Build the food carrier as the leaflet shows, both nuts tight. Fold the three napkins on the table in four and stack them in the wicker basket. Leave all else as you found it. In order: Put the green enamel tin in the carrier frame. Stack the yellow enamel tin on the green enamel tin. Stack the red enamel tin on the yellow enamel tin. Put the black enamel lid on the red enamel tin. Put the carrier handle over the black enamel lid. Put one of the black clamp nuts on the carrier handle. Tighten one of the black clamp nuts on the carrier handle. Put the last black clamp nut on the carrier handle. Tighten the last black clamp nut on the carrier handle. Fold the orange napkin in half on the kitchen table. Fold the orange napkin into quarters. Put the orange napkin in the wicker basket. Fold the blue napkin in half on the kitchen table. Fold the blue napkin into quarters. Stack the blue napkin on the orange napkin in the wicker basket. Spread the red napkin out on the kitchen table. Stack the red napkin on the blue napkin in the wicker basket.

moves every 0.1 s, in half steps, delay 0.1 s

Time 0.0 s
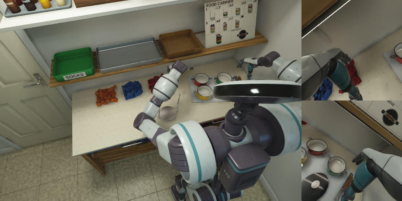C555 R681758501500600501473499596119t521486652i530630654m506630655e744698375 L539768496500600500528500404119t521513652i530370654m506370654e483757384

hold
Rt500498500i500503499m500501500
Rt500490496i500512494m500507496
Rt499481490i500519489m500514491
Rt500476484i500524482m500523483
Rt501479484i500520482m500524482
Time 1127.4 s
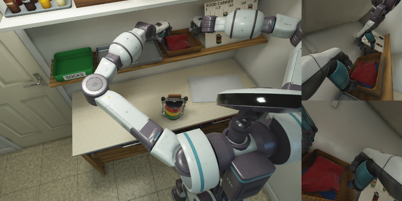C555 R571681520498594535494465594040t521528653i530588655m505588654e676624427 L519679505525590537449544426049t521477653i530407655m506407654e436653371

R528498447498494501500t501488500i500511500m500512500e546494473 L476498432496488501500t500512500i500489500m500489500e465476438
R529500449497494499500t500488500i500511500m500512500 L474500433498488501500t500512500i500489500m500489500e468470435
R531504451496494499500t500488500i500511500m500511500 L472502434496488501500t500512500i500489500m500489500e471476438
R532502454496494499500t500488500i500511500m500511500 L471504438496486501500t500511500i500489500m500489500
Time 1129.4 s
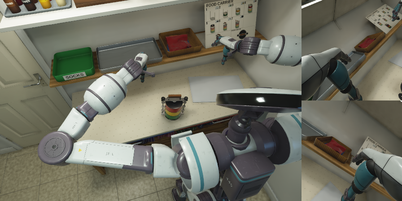C555 R607691476491595530471469591119t521486652i530630654m505630655e727647396 L483691441504594534490534406119t521514652i530371654m506370654e412659306

R539526473500492500500 L461526450496486501500
R539526473500492500500 L462528452496486501500
R532524478498494501500 L469524462496490501500
R522516486498496501500 L478516474496492501500
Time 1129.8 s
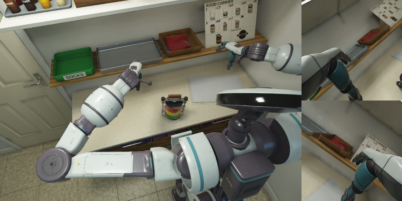C555 R614696471489595530467469589119t521486652i530630654m505630655e736659387 L476696432501595532498532405119t521514652i530371654m506370654e411667293

R511510494 L487510488
hold
hold
hold
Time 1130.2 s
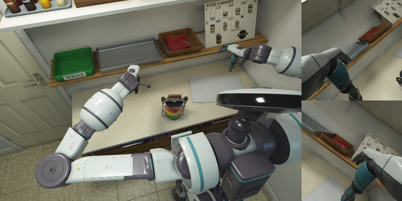C555 R617699469488595529465469588119t521486652i530630654m505630655e739663383 L473699428499595531501531405119t521514652i530371654m506370654e412669289

hold
hold
hold
hold
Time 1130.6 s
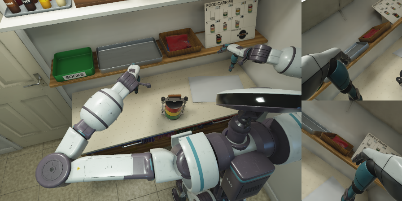C555 R617699469488595529465469588119t521486652i530630654m505630655e739663383 L473698428499595531501531405119t521514652i530371654m506370654e412669290

hold
hold
hold
hold
hold
